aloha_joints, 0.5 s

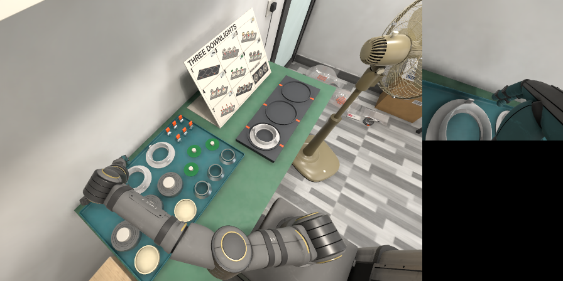R joints 127 -67 98 47 44 72 42, 624 186 77, 0 0 -100, 82 -57 0, 81, tips 12 -10 103, 20 90 104, 6 89 106. Torso joints 479. Base. Camera 234 185 688, 34 -38 -86, -80 -60 -5
[2.211, -1.166, 1.710, 0.828, 0.761, 1.253, 0.733, 1.00, 0.012, -0.010, 0.103, 0.020, 0.090, 0.104, 0.006, 0.089, 0.106, 0.479, 0.000, 0.000, 0.000]

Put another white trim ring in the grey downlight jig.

[2.222, -1.202, 1.709, 0.814, 0.755, 1.245, 0.755, 1.00, 0.012, -0.010, 0.103, 0.020, 0.091, 0.104, 0.006, 0.090, 0.106, 0.479, 0.000, 0.000, 0.000]
